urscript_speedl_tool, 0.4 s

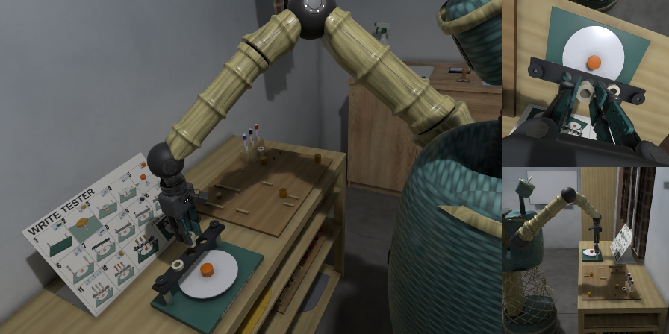R -254 626 710, 0 100 0, -52 0 -85, 27. Base. Camera 794, -7 53 85, 99 13 0

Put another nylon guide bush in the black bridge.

speedl(in_tool([0.001, 0.021, 0.020, 0.00, 0.00, 0.00]), a=5)
rq_move(255)
set_base([0.000, 0.000, 0.000])
